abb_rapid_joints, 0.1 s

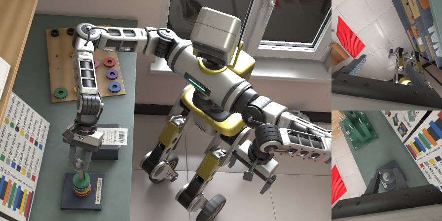R joints 108 31 -101 89 -91 62 33, 575 -80 202, 46 24 -86, 46 -89 0, 38. L joints 12 105 23 125 124 -108 43, 260 338 285, 0 0 -100, 0 -100 0, 110. Torso joints 354. Base. Camera 917 488 1323, -50 -37 -78, -69 72 9
T_ROB_R: MoveAbsJ [107.6,30.8,-101.2,89.0,-91.5,61.7,33.2], vmax, fine, tool0;
T_ROB_R: g_MoveTo 38.2;
T_ROB_L: MoveAbsJ [12.2,104.6,23.1,125.5,123.9,-108.5,42.7], vmax, fine, tool0;
T_ROB_L: g_MoveTo 110.0;
Set_torso [353.7];
Set_base [0.0,0.0,0.0];

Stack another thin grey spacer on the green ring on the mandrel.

T_ROB_R: MoveAbsJ [103.9,31.2,-103.1,90.4,-95.8,57.9,35.6], vmax, fine, tool0;
T_ROB_R: g_MoveTo 0.0;
